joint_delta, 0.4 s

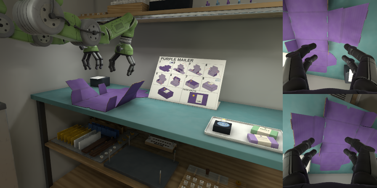R joints -1 -18 86 43 67 -144 -44, 494 -152 191, -1 15 -99, -27 95 15, 80, tips 19 -48 147, 18 48 147, -18 48 147, -18 -48 147. L joints -7 2 65 45 65 -145 -21, 547 108 186, -1 -13 -99, -3 99 -12, 73, tips 19 45 146, 18 -44 146, -18 -44 146, -18 44 147. Torso joints 830. Base. Camera -308 -733 320, 84 47 -25, 50 -87 3

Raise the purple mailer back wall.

R412507400601426489247501t500500500i500501500m500501500r500500500 L442660266469301683415502t500500500i500498500m500498500r500501500 B500500500
